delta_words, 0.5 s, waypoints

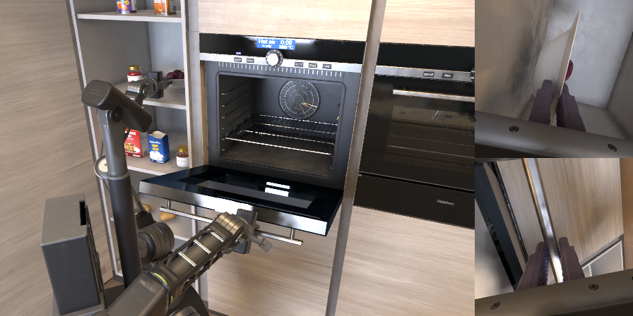R 54 646 892, 28 57 77, -21 82 -53, 18. L -309 368 1653, 30 6 95, 2 -100 6, 10. Camera 1640, 0 41 91, 100 -1 0

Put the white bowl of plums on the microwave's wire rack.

R down 2 away 2 tipnear 1 close 9 L left 40 up 10 near 100 tipaway 1 close 10
